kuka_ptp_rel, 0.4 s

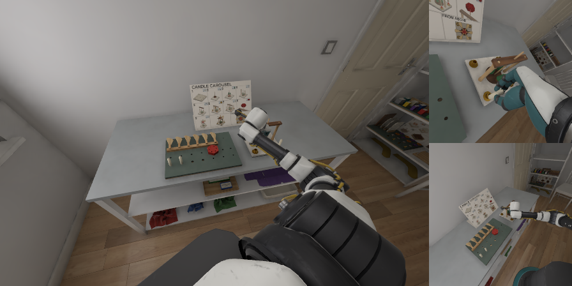R joints 2 54 102 18 -94 83, 392 -572 136, 0 1 -100, 23 -97 -1, 6, tips 15 35 124, 24 56 125, 6 56 125, -10 42 57, -22 42 52. Torso joints 361. Base. Head -36 45. Camera 70 -54 683, 56 -41 -72, -59 -81 1

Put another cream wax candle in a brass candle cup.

PTP_REL {A1 1.20, A2 -2.98, A3 -5.76, A4 -3.43, A5 0.81, A6 1.88}
GRIP(0.0)
SET_ring({ring_x -0.3, ring_y 1.2, ring_z -0.5})
